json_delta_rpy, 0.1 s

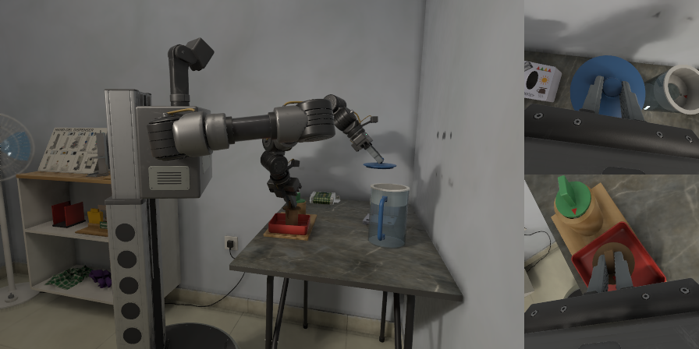R 438 59 105, 36 46 -81, 78 -62 0, 11. L 784 109 262, 61 -31 -73, -45 -89 0, 26. Base. Camera 271 -1138 412, 5 99 -16, 100 -5 0

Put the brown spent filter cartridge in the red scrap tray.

{"right": {"grip": 0.26}, "left": {"grip": 0.00}}
